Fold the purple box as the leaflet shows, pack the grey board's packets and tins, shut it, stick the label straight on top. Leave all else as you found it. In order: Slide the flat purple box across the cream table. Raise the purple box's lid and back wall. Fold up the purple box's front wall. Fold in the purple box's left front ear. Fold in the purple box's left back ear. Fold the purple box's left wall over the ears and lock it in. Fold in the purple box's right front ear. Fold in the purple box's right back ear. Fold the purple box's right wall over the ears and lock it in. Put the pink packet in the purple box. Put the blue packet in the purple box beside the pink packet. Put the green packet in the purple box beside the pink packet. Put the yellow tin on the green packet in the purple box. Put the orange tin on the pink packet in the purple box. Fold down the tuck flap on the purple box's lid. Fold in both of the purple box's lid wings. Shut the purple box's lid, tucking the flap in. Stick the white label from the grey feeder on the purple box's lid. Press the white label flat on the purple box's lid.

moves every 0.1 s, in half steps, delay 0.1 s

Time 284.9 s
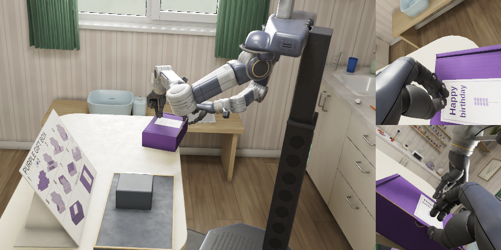C525 R516704689441580509421440510014t515532624i524561625m507562625r490540566l478539559e597688752 L483702698505599484532483407000t514460624i524450625m506451624r490458560l478460555e502649604

R524534484504510521500e469494506 L541508479
R517540486504510524500e473498496 L531522483
R510544487504510527500e477500489 L508528492
R499546493504506530500e482500487 L496532499
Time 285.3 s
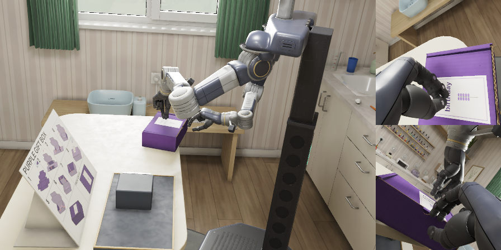C525 R521711687429568516433427514014t515532624i524561625m507562625r490540566l478539559e592688750 L490703695505599484532483407000t514460624i524451625m506451624r490458560l478460555e504650600

R489546497506502528500e492504486 L494532500
R476538499506500523500 L497520500
R470528499504500518500 L497510497
R477516497 L497498497
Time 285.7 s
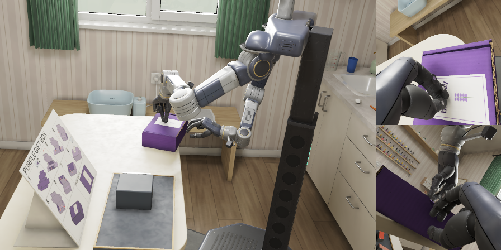C525 R518718688417552520449415512014t515532624i524561625m507562625r490540566l478539559e592690744 L490707696505599484532483407000t514460624i523453624m506451624r490458560l478460555e505651601

L497484497
R493504493 L497472500
R494504494 L501472499e484474507
L524488493
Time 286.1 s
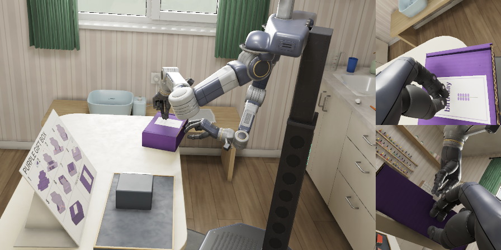C525 R517719688416550520452413512014t515532624i524561625m507562625r490540566l478539559e594690742 L490702695505599484532483407000t514460624i523451625m506451624r490458560l478460555e504650600

L541506487
L530520490
L508528494
L499534499
